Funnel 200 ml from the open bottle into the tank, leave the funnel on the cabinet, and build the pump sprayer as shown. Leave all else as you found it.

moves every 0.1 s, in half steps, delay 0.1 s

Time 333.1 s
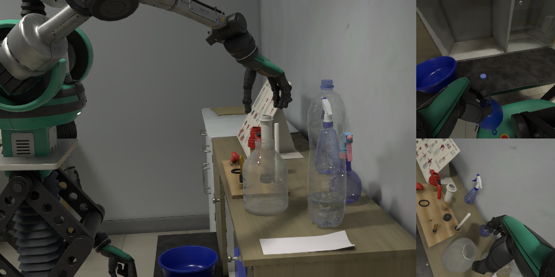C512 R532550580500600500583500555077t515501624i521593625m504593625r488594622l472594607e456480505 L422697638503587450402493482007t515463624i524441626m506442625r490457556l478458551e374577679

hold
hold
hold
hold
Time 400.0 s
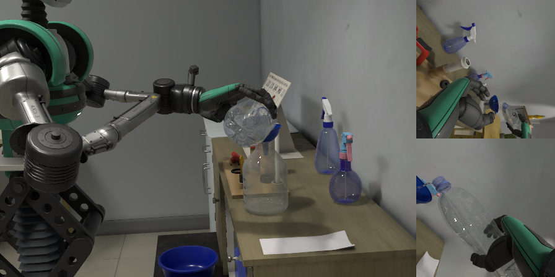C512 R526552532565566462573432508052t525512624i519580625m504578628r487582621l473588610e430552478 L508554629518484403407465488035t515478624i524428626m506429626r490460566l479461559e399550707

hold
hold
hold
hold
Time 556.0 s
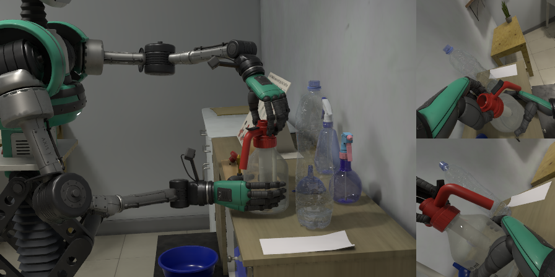C512 R532598579584500555555499416096t515485620i521608622m504606625r488606621l472605601e421584516 L532564580500600499450501586034t515474623i520425626m503425626r488434622l472432610e462523661

L502510506502534502500
L502508506504534502500
Rt498529504i499480504 L502510504504534500500t498467487i500529491
L502510504502534500500
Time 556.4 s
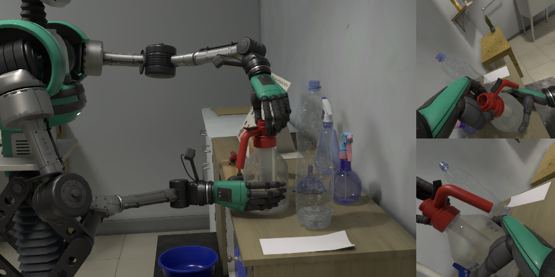C512 R532598579584500554554499416096t515485620i521608622m504606625r488606621l472605601e421584517 L533564580500600499470501595034t519474624i520425626m502426626r488434622l472432610e463525657

Rt498528504m500489501 L502510504502534502500
Rt499527504i500481504 L500510504504530502500t493466486
L500510504504522502500
hold
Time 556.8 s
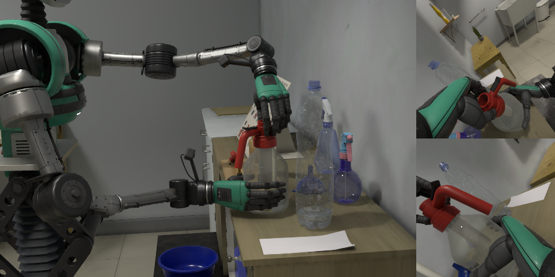C512 R532598579584500554554499416096t515485621i521607622m504607625r487606621l472605601e421584517 L533565580500600499487501599033t523474624i521425626m502427626r488434622l472432610e464524650

Rt498526503 Lt489466486
hold
hold
R506500496502492500500t498524503 L500510506502510500500t488466486
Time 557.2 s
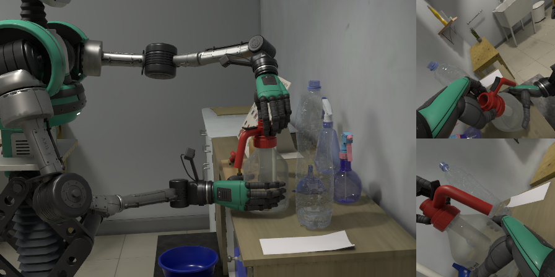C512 R532598579584500554554499416096t515485621i521608622m504607625r487606621l472605601e421584517 L533565580500600499490501600033t522474624i521425626m502427626r488434622l472432610e464524648

R506500496502486500500 L500510506504516500500
R506500496502484502500 L500510504504520502500
R504500494502482502500 L500510504504520502500
R504500494502480500500 L500510504504520502500
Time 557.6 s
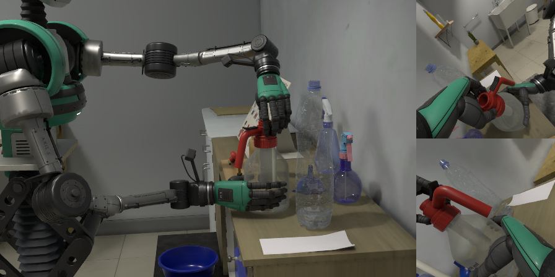C512 R532598579581500559559499419096t515485621i521608622m504607625r488607621l472605601e421583515 L534565580500600499497501600033t524474624i520425626m501427626r488434622l472432610e464523646

R504500494502480500500t497523503 L500510504504522500500
R504500494502480502500 L498510504504522502500
R504500496502480502500e509484464 L496510504504522502500t482467486i501528492
Rt497521503i499481505
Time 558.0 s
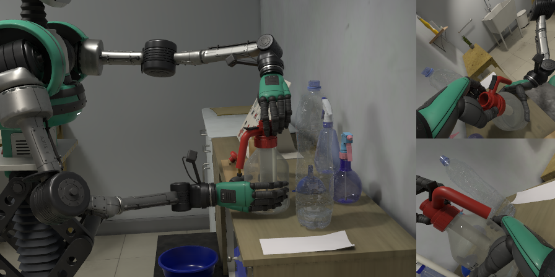C512 R532598579576500566566499424096t515485621i521608622m504607624r488607621l472605601e421582511 L534565580500600499507501600031t529473623i519424626m501429625r488434622l472432610e464521639

R504500496
Rt498520503 L494510504
Ri499481505 Lm504514495
Rt498519502i499482504m500489501 L494510504
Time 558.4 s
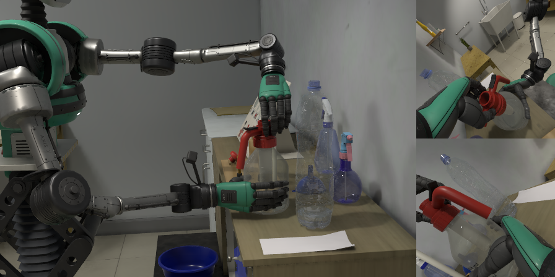C512 R532598579574500568568499426096t515485621i521609622m504607624r488607621l472605601e422581509 L534564580500600499510501599031t521473624i520424626m502429625r488434622l472432610e464520635

Rt498518502
Rt498517502i499483504m500490501 Li500531491
L492510504502494502500e505506534
Rt497518503i499482505m500488502 L490508504502482502500
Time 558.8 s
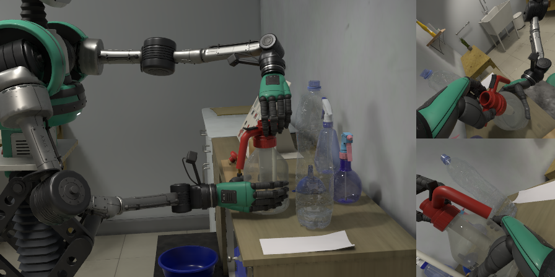C512 R532598579573500568568499427096t515485621i521609622m504608624r488607621l472605601e422581509 L535564580500600499509501600031t521473624i522424626m503429625r488434622l472432610e464520635

L488508504502472502500
R506500496502494502500 L488506502502468502500
L488506500502464502500t491466486i498528492m502514495
Rt498517502i499482504m500489501 L488506500502464504500
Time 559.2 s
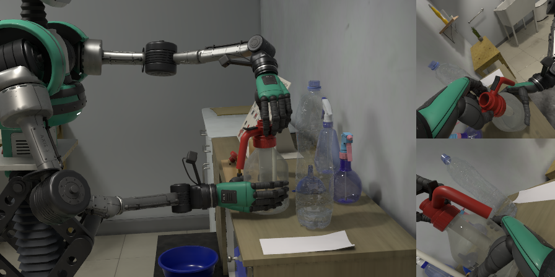C512 R532598579573500568568499427096t515485621i521609622m504608625r488607621l472605601e422581508 L534564580501600499489501599032t514474624i523426626m504428626r488434622l472432610e464522649

L488504500502464504500
Rt498516502i499484504m500490501l501500500 L490504500502464502500t499468487i497526492
L492502500502468502500
Rt498513502i499488504m500492501r500492502 L492502500502474502500t506468488m501517494
